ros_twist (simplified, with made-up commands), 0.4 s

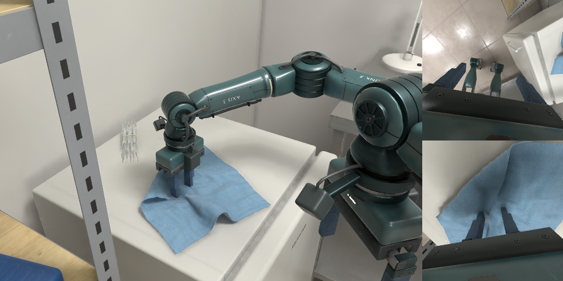R 546 -454 15, 0 -1 -100, -80 -60 0, 36. L 416 -5 233, 0 0 -100, 0 -100 0, 110. Camera 661 261 614, -21 -81 -54, -97 25 0

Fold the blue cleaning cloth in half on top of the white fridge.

right_twist: {linear: {x: -0.001, y: 0.000, z: 0.109}, angular: {x: 0.00, y: 0.00, z: 0.00}}
right_gripper: {position: 0.036}
left_twist: {linear: {x: 0.000, y: 0.000, z: 0.000}, angular: {x: 0.00, y: 0.00, z: 0.00}}
left_gripper: {position: 0.110}
